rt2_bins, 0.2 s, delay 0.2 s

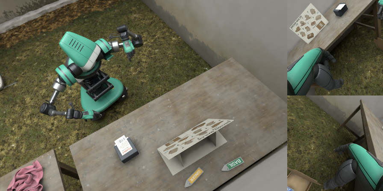R 544 -262 722, -1 0 -100, 32 95 -1, 96, tips 15 -8 124, 24 104 125, 6 104 125, -10 41 66, -21 39 59. L 474 252 959, 0 0 -100, -91 42 0, 36, tips 15 -12 124, 15 -82 126, 7 -44 74, -10 -41 66, -21 -39 60. Base. Camera 1425 -276 2049, -46 28 -84, 67 73 -13

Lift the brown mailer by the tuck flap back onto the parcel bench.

0 125 130 84 128 128 128 102 128 133 128 128 122 128 128 121 128 128 128 128 128 128 128 128 128 128 128 128 128 159 128 128 128 128 128 128 128 128 128 128 128 128 128 128 128 128 128 128
